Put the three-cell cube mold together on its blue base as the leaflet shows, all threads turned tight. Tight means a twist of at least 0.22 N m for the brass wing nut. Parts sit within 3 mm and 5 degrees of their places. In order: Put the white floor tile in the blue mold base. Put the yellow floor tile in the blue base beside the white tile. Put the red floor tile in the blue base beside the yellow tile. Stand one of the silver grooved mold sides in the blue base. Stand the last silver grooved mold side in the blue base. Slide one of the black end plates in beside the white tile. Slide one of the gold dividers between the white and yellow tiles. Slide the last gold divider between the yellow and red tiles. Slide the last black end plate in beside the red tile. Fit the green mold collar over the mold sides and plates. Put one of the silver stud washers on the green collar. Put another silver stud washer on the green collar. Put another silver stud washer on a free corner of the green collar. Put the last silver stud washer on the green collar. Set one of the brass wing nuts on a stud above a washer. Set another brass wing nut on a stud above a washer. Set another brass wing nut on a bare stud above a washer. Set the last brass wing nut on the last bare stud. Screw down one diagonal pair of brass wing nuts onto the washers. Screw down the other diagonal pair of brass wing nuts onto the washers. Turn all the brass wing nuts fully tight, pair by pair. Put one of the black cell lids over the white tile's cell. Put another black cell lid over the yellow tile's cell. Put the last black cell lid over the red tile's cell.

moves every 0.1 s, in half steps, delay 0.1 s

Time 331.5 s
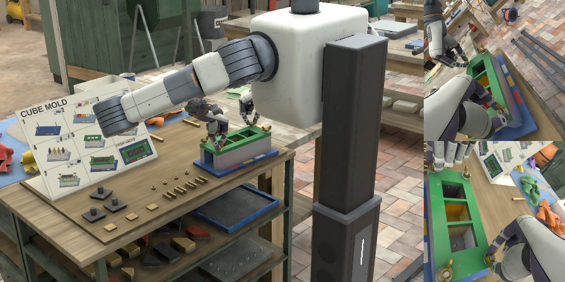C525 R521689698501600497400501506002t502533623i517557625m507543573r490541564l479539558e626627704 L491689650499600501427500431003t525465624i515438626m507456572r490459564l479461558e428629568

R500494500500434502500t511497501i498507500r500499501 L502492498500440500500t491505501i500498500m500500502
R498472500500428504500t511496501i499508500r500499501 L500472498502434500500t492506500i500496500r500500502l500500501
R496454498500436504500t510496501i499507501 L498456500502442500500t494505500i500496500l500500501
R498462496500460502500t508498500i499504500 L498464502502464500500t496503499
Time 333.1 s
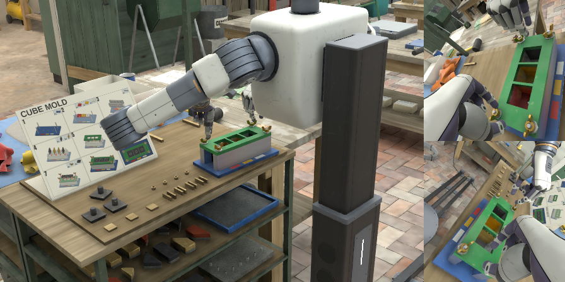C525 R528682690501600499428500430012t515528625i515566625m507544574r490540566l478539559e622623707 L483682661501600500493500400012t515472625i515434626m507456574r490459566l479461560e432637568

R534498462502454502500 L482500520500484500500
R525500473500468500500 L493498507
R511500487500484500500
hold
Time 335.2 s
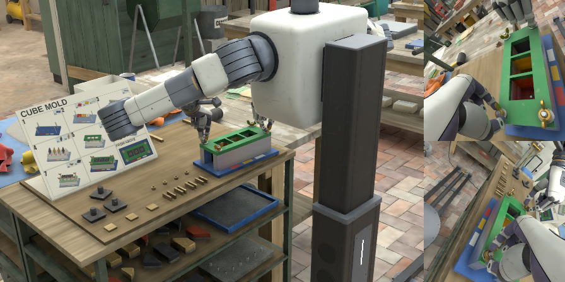C525 R534689684501600500417501444002t512535623i517560625m506544573r490540565l479539559e631620703 L480689665499600500456499410003t520465623i515438625m506456573r491460565l479461558e430631572

R504500500500566500500t506508498i498489496m500500497r500500497l501501498 L506498499500568498500t497480492i505525490m500500497r500500497
R504502498500566500500t505508498i496491496m500500497r500501498l501501498 L508498497500568500500t492487495i503519493m500500497r499500497l501499498
R502500504502558500500t509508498i499489496m500500497r500501498l500501498 L511500495498562500500t490493498i503516494m500500497l500499498
R502500500500500500500t512509498i500489495m500500497r500501498 L502500500500500500500t489491497i503518493m500500497r500500497l500499498
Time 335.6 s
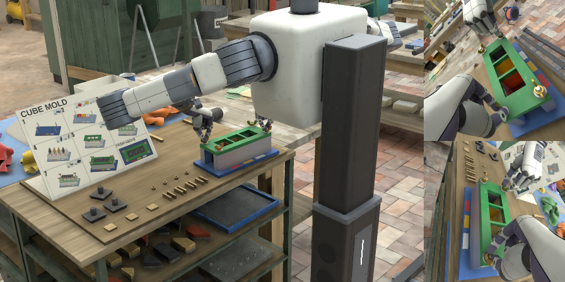C525 R534689683501600499401500486000t504543620i519554623m506544569r490540561l479540555e636619701 L479689665499600501422500437000t528458621i516441625m507456569r490460561l479460555e429627578

Rt513509497i500489494m500500497r500501498l500501498 Lt489490497i504519493m500500497l500499498
Rt514511497i501488494r500501498 Lm500500497r500499498
Rt514512496i502487494m500501498r500501498l500501498 Lt490489496i503517493m500500497r500499498l500499498
hold
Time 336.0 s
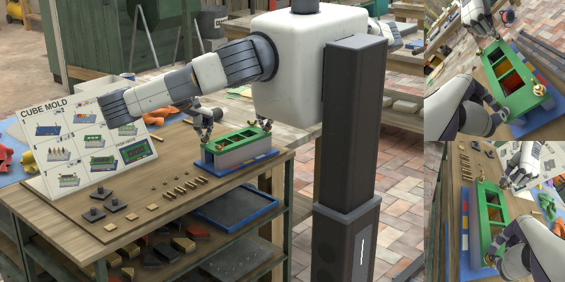C525 R534688682501600499401500486000t503543620i518553623m506544565r490542559l478541553e636619701 L479689666499600501423500436000t529458621i517442625m507456565r490459558l479459552e429627578

Rt512511496i500488494m500501498r499501498 Lm500499499r500499498
R502502498500516500500t510503500i497496498l500500499 L498502498500518500500t489495498i502509497m500499499
R502502500500540500500t510499501i497499499 L498502498500542500500t488498500i501505499r499499499
R502500504500560498500t512496502i498502500 L498502500498560502500t488501501i501503500r499499500
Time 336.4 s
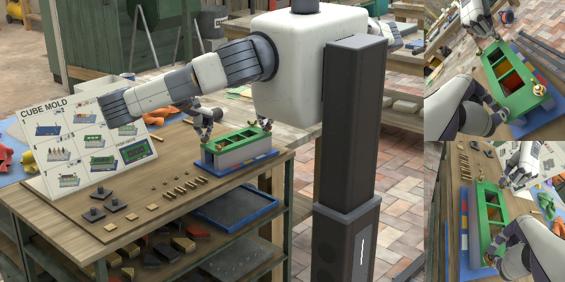C525 R534688682500600499401500489000t503543620i518553623m506545563r490543556l478542551e636619700 L479689666499600501421500439000t528458622i516445624m507455563r490458556l478458551e429627578

R500500502500494500500t513494503i498504501 L500500500500494500500t486504502i500502500m500501501r500499501l500500501
Rt515493504m500500501r500500501l501500501 Lm500501503r500500502l500501502
Rm500500502
Rl501499501
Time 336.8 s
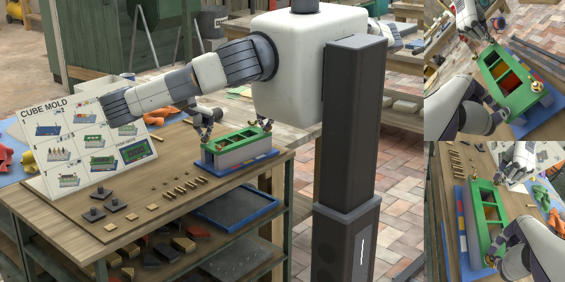C525 R534688682501600498400501495000t502542619i518552622m506545563r490543556l478542551e636620700 L479688666500600501418500443000t529458622i516443625m507456564r490457557l478459552e429627579

hold
Ri498505502m500499501r500500501l500499501 L500504500500504500500t486504501i500502499m500500501r500500501l501500501
Rt513494504i498506502r500499501 L500504500500524500500t486505502i500501500m500500502r500501502l501500502
Rm500499501r500499501l500500501 L500504500500548500500t486506502i500500499m500500503r500501503
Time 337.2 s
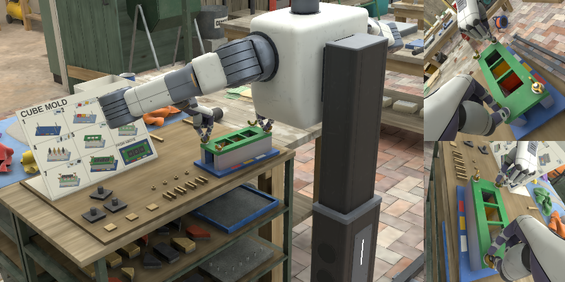C525 R534688682501600499400501494000t502542620i518552622m506545565r490543558l478541552e636620700 L479688666500600501418500443000t529458622i516443625m507456566r490458558l478459553e430627579

Rt513493504i498507502m500500502r500499501l501500501 L500504500500564502500t486507502m500500503l500501502
R500500502500500500500t513492504i498508502r500500502l501500502 L500500500500494500500i500499500m500501503r500501502l500501502
Rm500500502r500500502 L500500498r500501502
Rm500500502 Lm499500502l501500502
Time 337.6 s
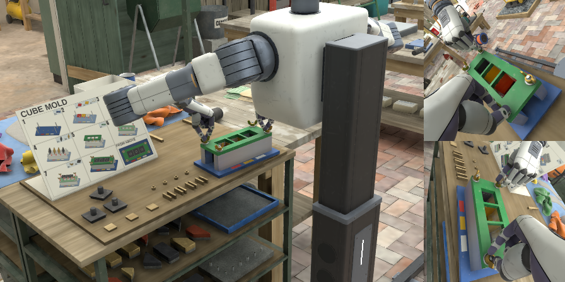C525 R534688682501600498400501493000t502542620i518552622m506544567r490541559l479541554e636620700 L479688667499600501408500461000t533457621i516444624m507456569r490459561l478460556e431628583

Rl500499501 Lt485506502i500501500r500500501
hold
R502502502500498500500t510494502r500500501 L500500500500498500500t487507503
R502502502500474500500t510493503i498508503m500500502l501500501 L500500500500476500500t487508503i500499500m500500501r500500501
